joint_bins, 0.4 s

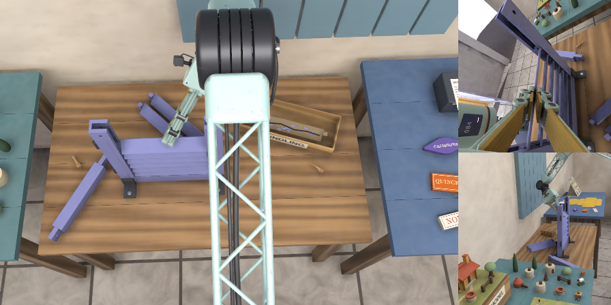R joints 11 60 84 30 82 85, 741 39 287, -51 60 -61, 70 -13 -71, 5. Torso joints 209. Camera 215 -14 1428, 36 -8 -93, -22 -98 0

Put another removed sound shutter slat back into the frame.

128 128 127 127 129 127 21 128
